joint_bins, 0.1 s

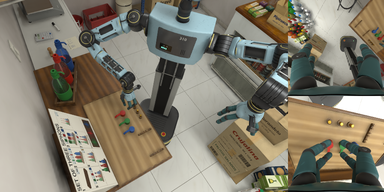R joints 55 58 -91 126 50 -70 15, 348 -159 123, 12 9 -99, 49 86 14, 21, tips 19 -19 131, 19 18 131, -19 19 131, -19 -18 131. L joints 143 57 -126 89 117 -101 116, 465 347 504, 0 0 -100, 0 -100 0, 112, tips 19 66 131, 19 -66 131, -19 -66 131, -19 66 131. Torso joints 899. Base. Camera 901 75 1165, -52 -14 -84, -35 94 7

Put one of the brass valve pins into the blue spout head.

129 124 128 130 131 119 124 47 128 128 128 128 128 128 128 128 128 128 128 128 128 128 128 128 128 128 128 255 128 128 128 128 128 128 128 128 128 128 128 128 128 128 128 128
